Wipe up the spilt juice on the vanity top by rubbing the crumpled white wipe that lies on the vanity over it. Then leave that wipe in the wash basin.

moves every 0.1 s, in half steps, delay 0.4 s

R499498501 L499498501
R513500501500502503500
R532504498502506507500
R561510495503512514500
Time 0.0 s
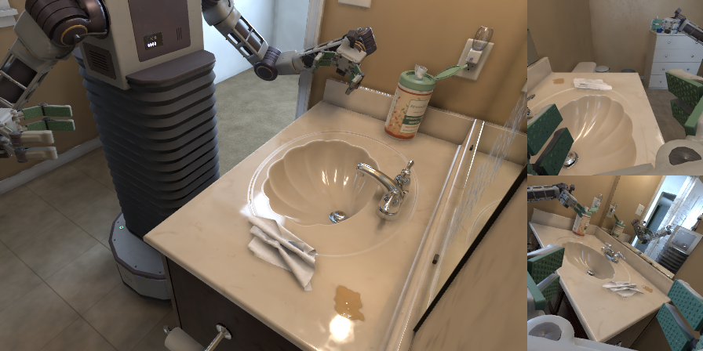C539 R413584382597510521522488403112e320617455 L556589478445521419418472549112e515617581

R585516490506518520500
R597518489506520523500 L500496503
R600520488506522525500
R597520489505522524500
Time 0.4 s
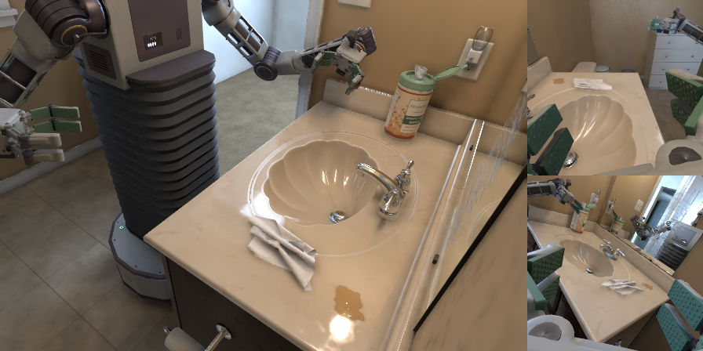C539 R420585381597515517518491402112e320615452 L556589478445521419418472549112e515617580

R597522491506520523500e503456408
R593522490506520523500e532482409
R589518489505520521500e547490409
R578514489505518518500e538472412
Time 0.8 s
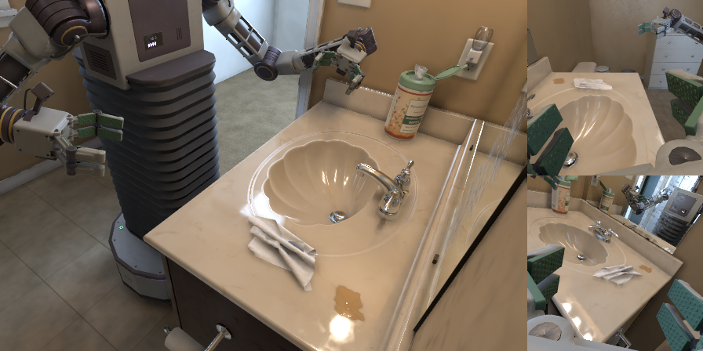C539 R441590378595531504505497400112e316607438 L556589478445521419418472549112e515617580

R551510494503512511500
R527504498502508507500
R514502500500506506500
R516500501
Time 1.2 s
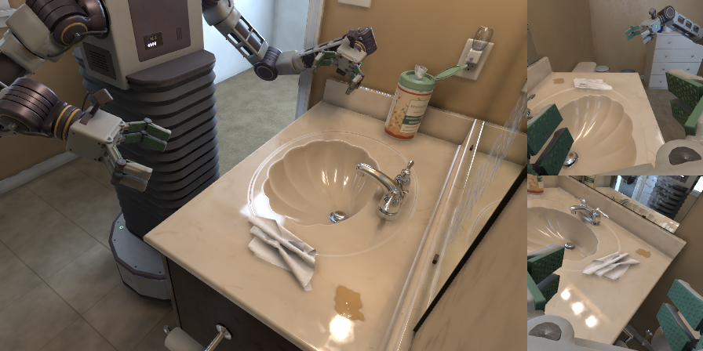C539 R458595376590544495494501400112e322604424 L556589478445521419418472549112e515617581

R518502498501504504500e518494476
R513506496501506504500e535532492
R511504494500506506500e557572510 L499498501
R516502501e574586519
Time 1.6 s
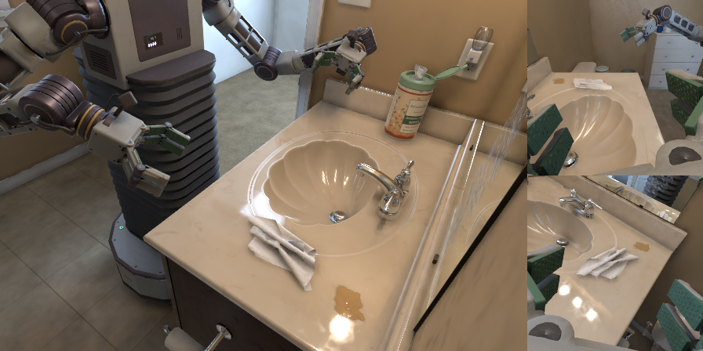C539 R465596375587549491488502401112e325598413 L556588478445521419418472549112e514617581

R520498503501502504500e571566513
R520502503501504504500e561546506
R521504498500504506500e568546507
R531510497503506508500e594558513
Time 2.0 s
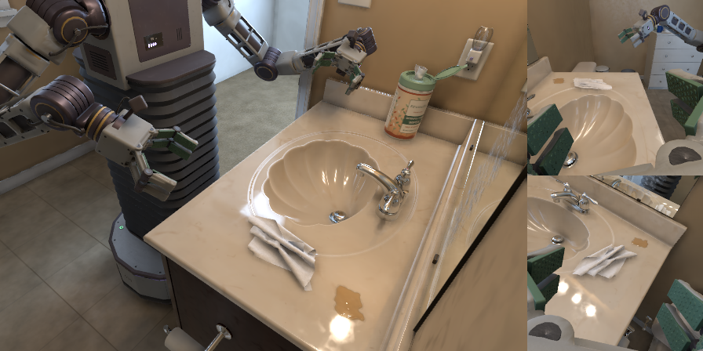C539 R469598374585552488485502401112e336610415 L556589478445521419418472549112e515617581

R541510495504508510500e615560517
R545510496503510511500e613548518
R545512496503510511500e611536518
R556516493503514514500e626530522
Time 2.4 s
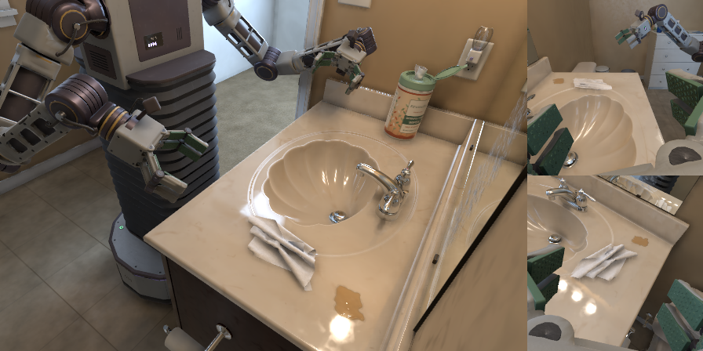C539 R474600373582556487482503402112e351622417 L556589478445521419418472549112e514617581

R571522490505516518500e642522526
R583526492505518521500e649508530
R590532490506520523500e646494533
R593538490506520523500e642484537
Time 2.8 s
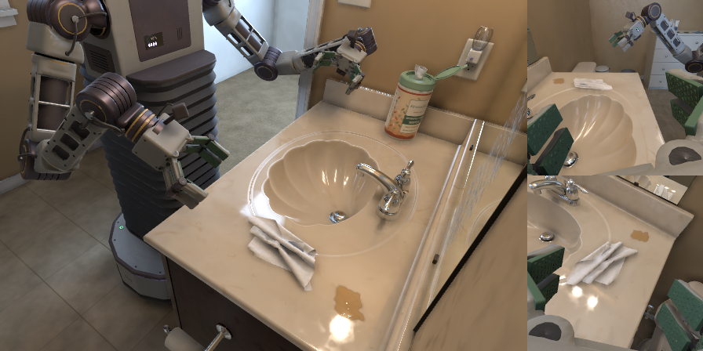C539 R485603372575563482474504404112e376631422 L556589478445521419418472549112e514617581

R592540489505520524500e632474539
R576536490505518521500e609470536
R556528493504516515500e580472530
R532518495502510510500e547480518
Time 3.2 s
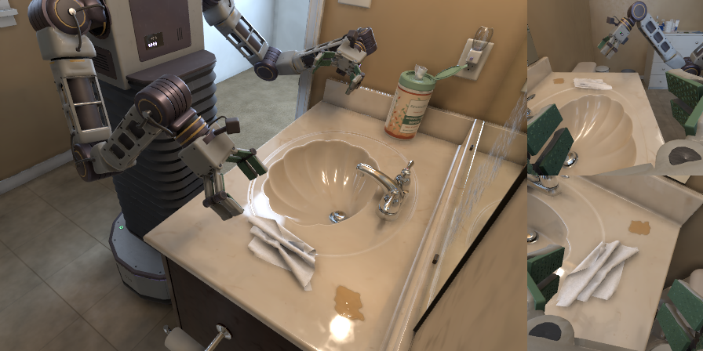C539 R505610369562575476461503408112e406630429 L557589478445521419418472549112e514617581

R510508496e520492508
R497502497e503498503
hold
hold
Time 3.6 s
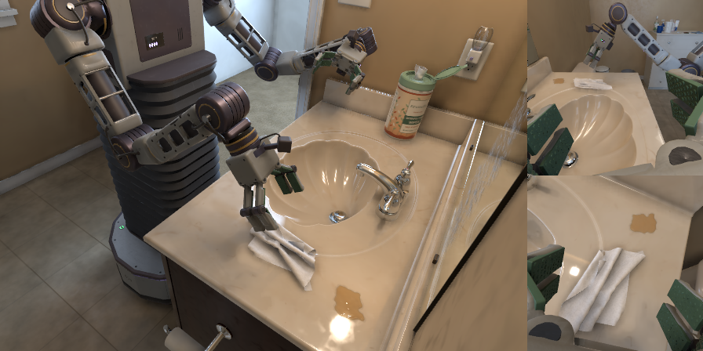C539 R518617368549583473451500413112e424625435 L557589479445521419418472549112e514618581

hold
hold
R493498499
hold
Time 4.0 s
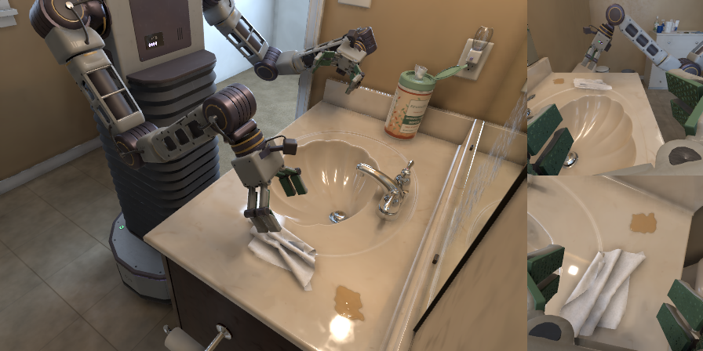C539 R518617368549583473451500413112e425625435 L556589479445521419418472549112e514617581

hold
hold
R499510501500500500478e509502514
R500526503500500500460e516506535
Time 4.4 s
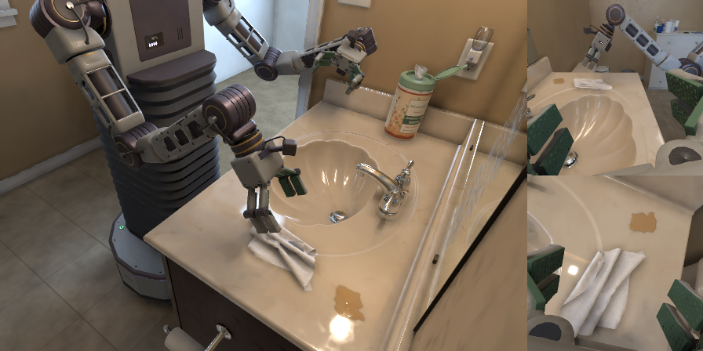C539 R518617368549583473451500413112e424625435 L557589479445521419418472549112e514617581

R502544507500500500460e518508553
R502554507499500499465e508510549
R500560506
R499560504500500500500
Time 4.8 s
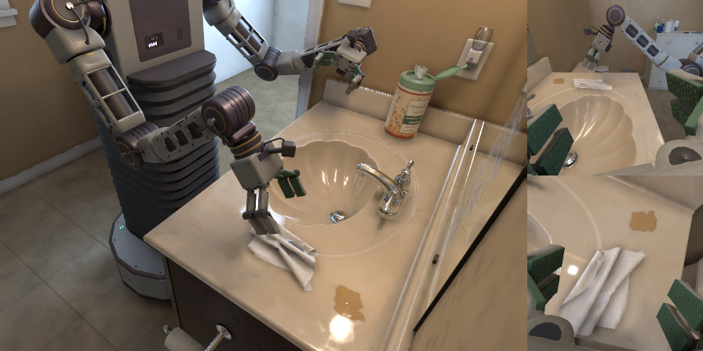C539 R518620368548583473451500413105e426626439 L556589479445521419418472549112e514618581

R499552504
R497544503500498500500
R497530500
R497520500
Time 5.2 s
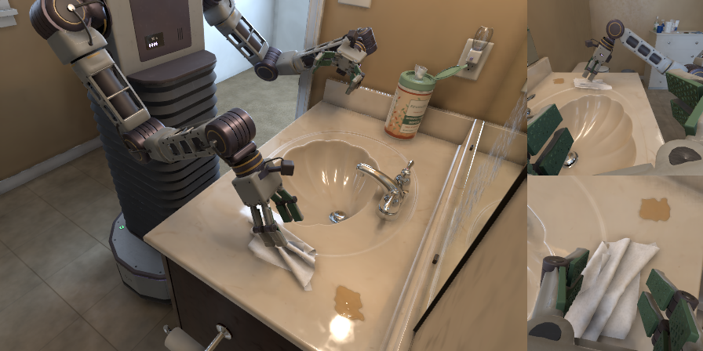C539 R519633369549583473451500413070e425628447 L557589479445521419418472549112e514618581

R497510500
hold
hold
hold
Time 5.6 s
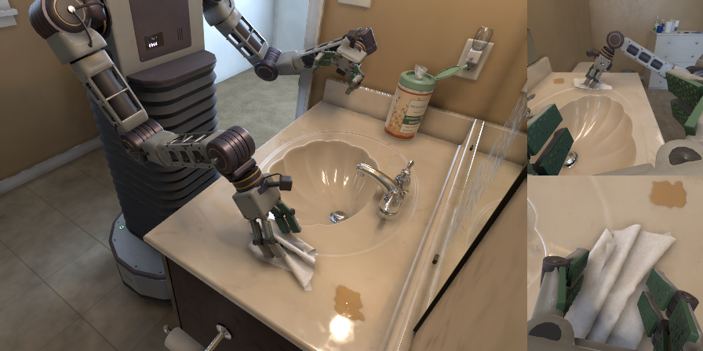C539 R519640369549583473452499412070e423630449 L556589479445521419418472549112e514618581

R497502500503500500490
R497498500503500500490
R497498500503500500490
R499500501503500500490
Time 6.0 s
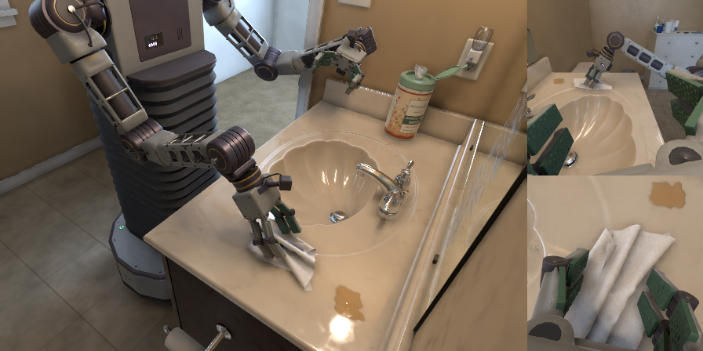C539 R519640369549583472452499412070e423630449 L557589479445521419418472549112e514618581

R499500501501500499490
R499502501501500499490
R499502501501500499490
R499502501503500500490
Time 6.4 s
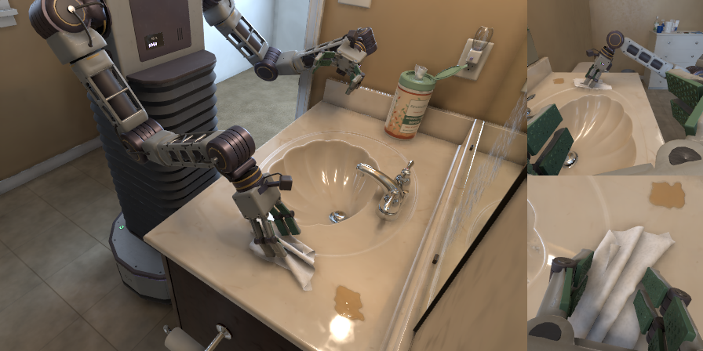C539 R519639369549583473452499412051e423630449 L557589479445521419418472549112e514618581

R497504500503500500490
R497504500503500500490
R497504500500500500490
R497502500500500500490
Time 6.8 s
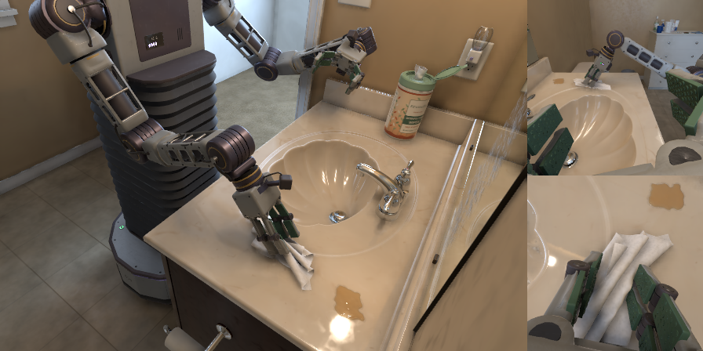C539 R519639369549583473452499412041e423630449 L556589479445521419418472549112e514618581

R496496499501500501490e498498490
R496486496500500500490
R504458490500500497493
R515436484497500494494
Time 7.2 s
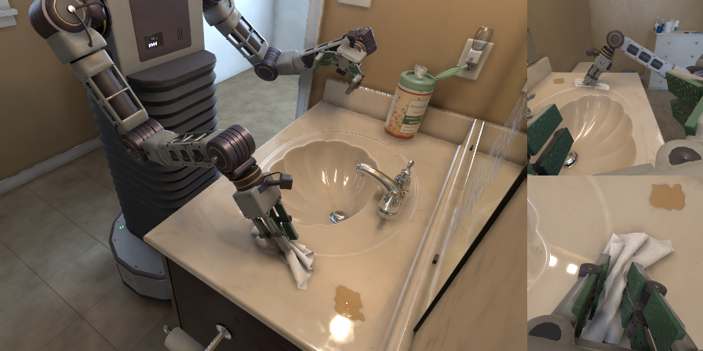C539 R519639370549583473452500412021e423630449 L557589479445521419418472549112e514618581

R528436468497500494500
R539454454497500494500
R547468445496500493500e548456468
R547480445496498493500e546456475
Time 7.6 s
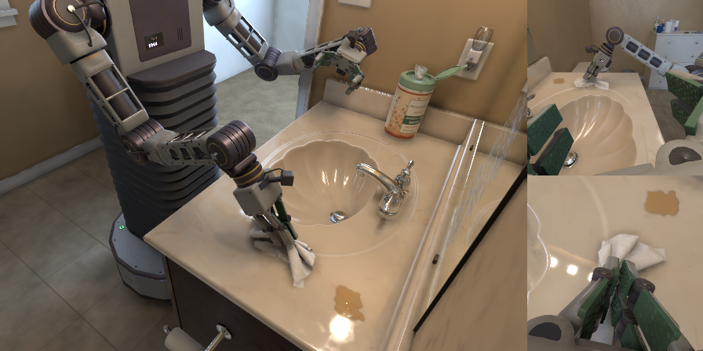C539 R520632367551582472452500412002e426628446 L556589478445521419418472549112e514618581

R539488457497498494500
R526494470499500496500
R514494483
hold
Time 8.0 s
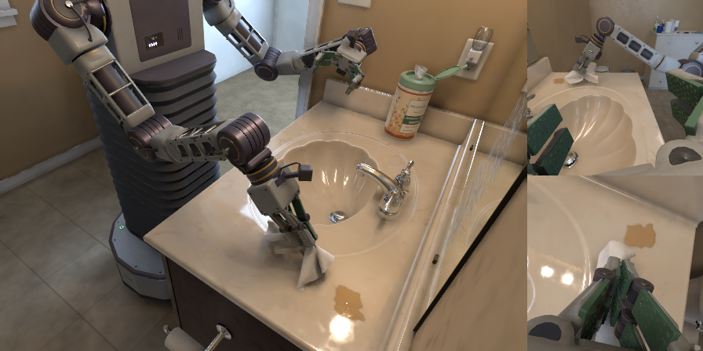C539 R530625357554579471453500412002e435619439 L557589479445521419418472549112e514617581

hold
hold
hold
R497498500
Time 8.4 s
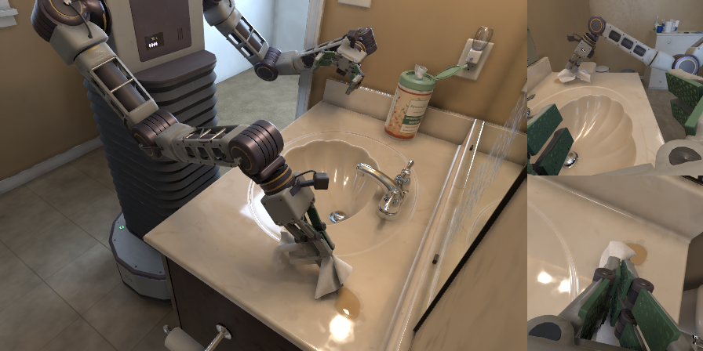C539 R535624352555578471453500412002e437616437 L557589479445521419418472549112e514618581

hold
hold
hold
hold
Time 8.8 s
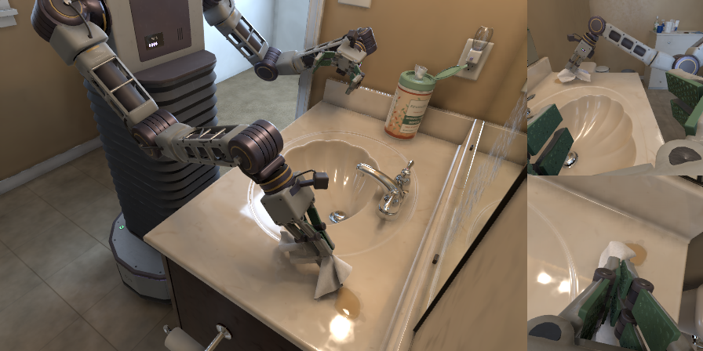C539 R534624353555578470453500412002e437616437 L557589479445521419418472549112e514618581

R510498487499500499500
R522500471499500496500
R536510454499500496500
R544522446499500496500
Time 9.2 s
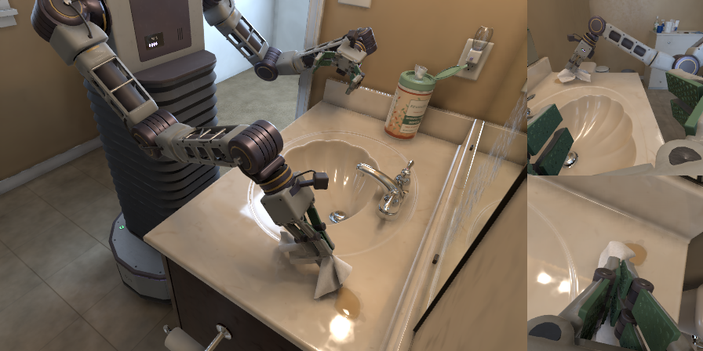C539 R534625353555578470453500412002e437616437 L557589479445521419418472549112e514618581

R542540448497500494500
R533554457497500494500
R519552471497500494500
R510538487
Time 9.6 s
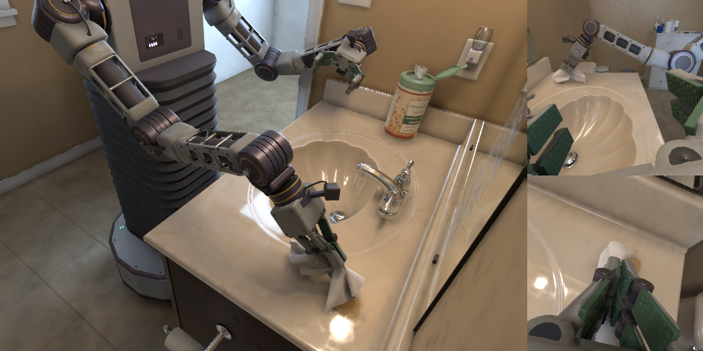C539 R542628344557576470453500412002e441609430 L557589479445521419418472549112e514618581

R500522503
R495506511
R483502514
R473502510
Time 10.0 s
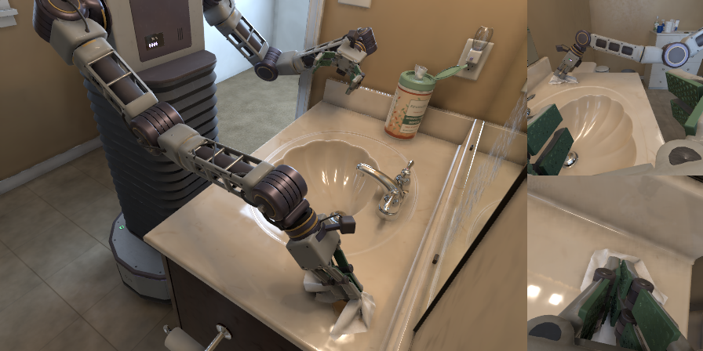C539 R548638337559574469453500411002e442605426 L557589478445521419418472549112e514618581

R470502502
R477502492
R497502477
R519502469
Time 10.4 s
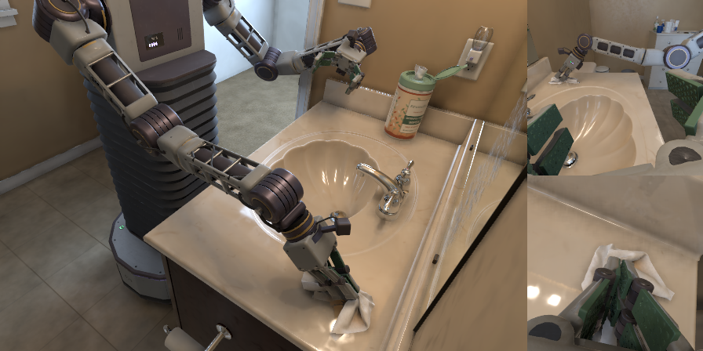C539 R545639339560574468453500412002e440609428 L557589479445521419418472549112e514618581

R538502467
R541500475
R538500498
R530500521
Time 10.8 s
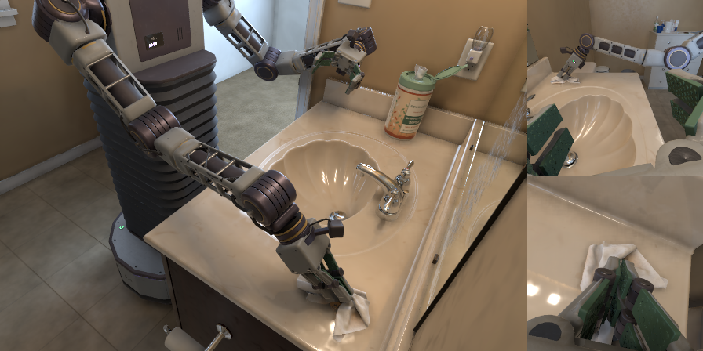C539 R544639337560574468453500412002e439609427 L556588479445521419418472549112e514618581

R515500545
R498502557
R478502557e482556541
R461502546
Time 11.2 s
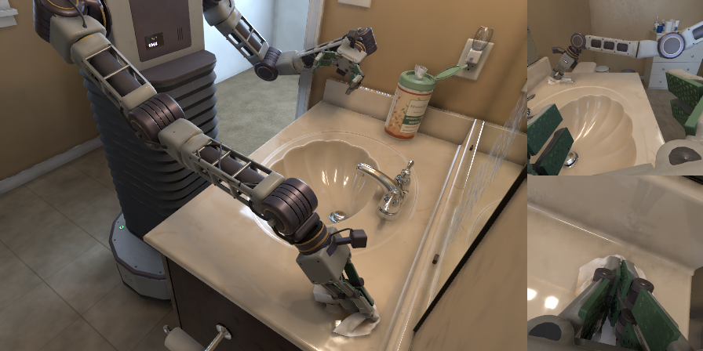C539 R554639334559574468453500412002e445596421 L557589478445521419418472549112e514618581

R449502515
R445502485
R448502453
R461502434
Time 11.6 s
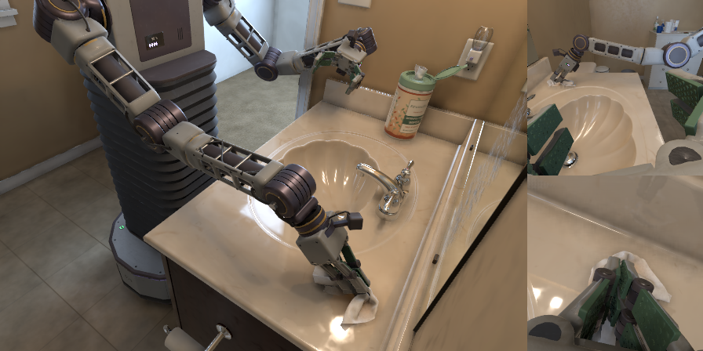C539 R550639344560574468453499412002e442608430 L557589479445521419418472549112e514618581

R486500431
R510500438
R535500464
R548500494
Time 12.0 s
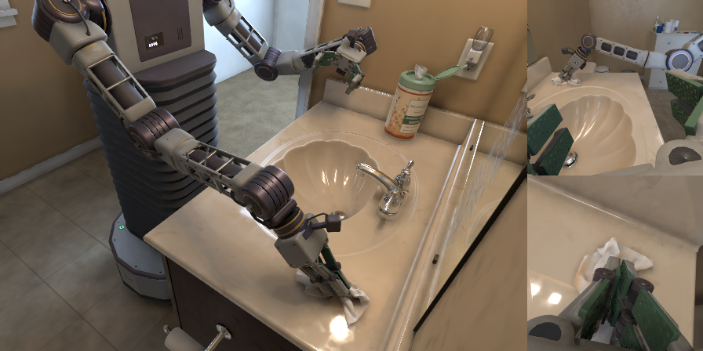C539 R542639339560574468453500412002e438611430 L556589479445521419418472549112e514618581

R553500529
R549500553
R529500570
R510496576500498500500
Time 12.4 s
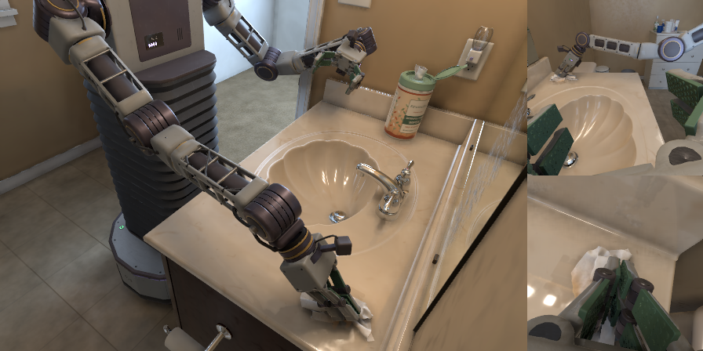C539 R546639328560574469453500412002e441601419 L556589478445521419418472549112e514617581

R494472572501492501500
R488444564501486504500e496524527
R483432564500482506500
R480440572502480507500
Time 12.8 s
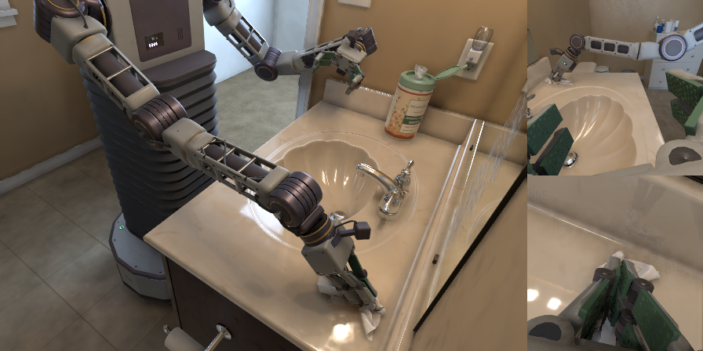C539 R555639341559574469454499411002e445601426 L557589479445521419418472549112e514618581

R479450580502480507500
R480458584502480507500
R479468588502480507500
R477476587503482506500
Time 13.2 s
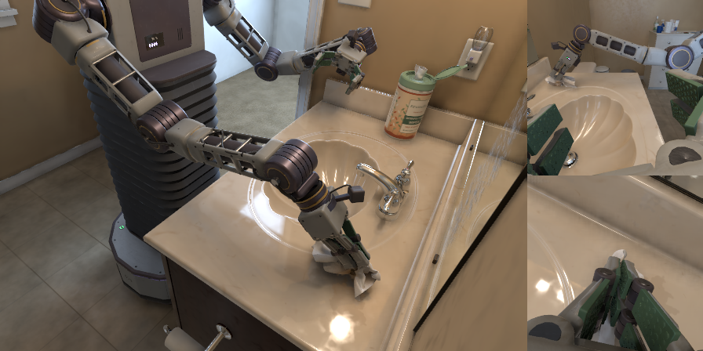C539 R552628355560576476464499407002e443608433 L556589479445521419418472549112e514618581

R480484572503486506500
R485488555501488504500e495510514
R492492528
R493496510
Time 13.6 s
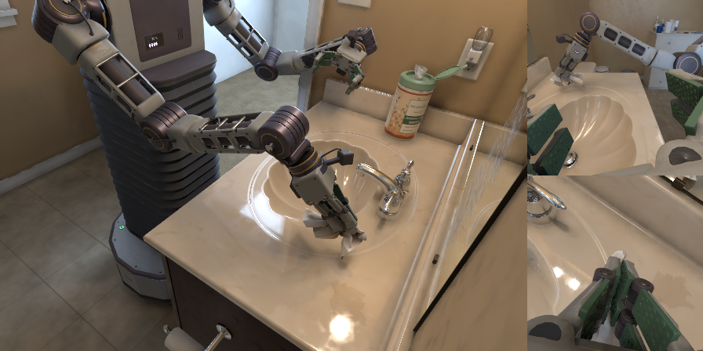C539 R548621373559579484477498403002e442613441 L557589479445521419418472549112e514618581

hold
hold
hold
hold
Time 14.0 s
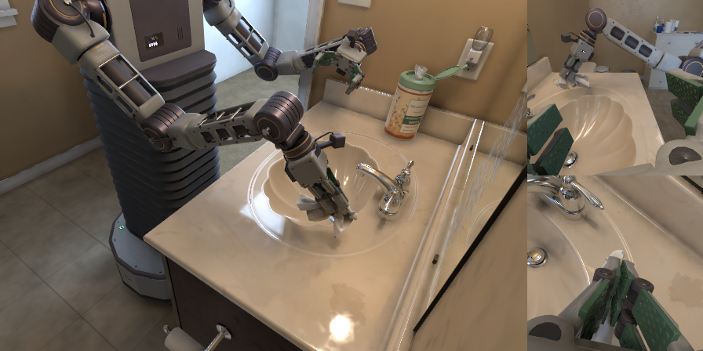C539 R546620380558580488482498402002e441615444 L557589479445521419418472549112e514617581

hold
hold
hold
R497496500
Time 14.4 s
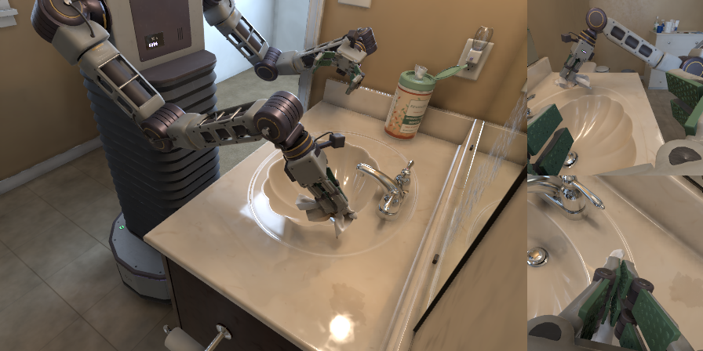C539 R546620380558580488482498402002e441615444 L557589479445521419418472549112e514617581

hold
hold
hold
hold
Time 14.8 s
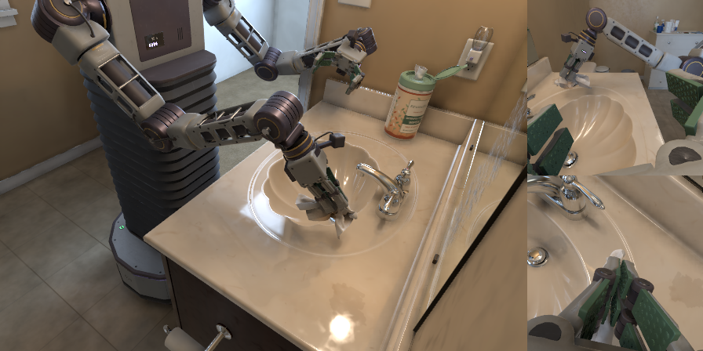C539 R546620380558580488482498402002e441615444 L557589479445521419418472549112e514617581

hold
hold
hold
R499496521501496501500
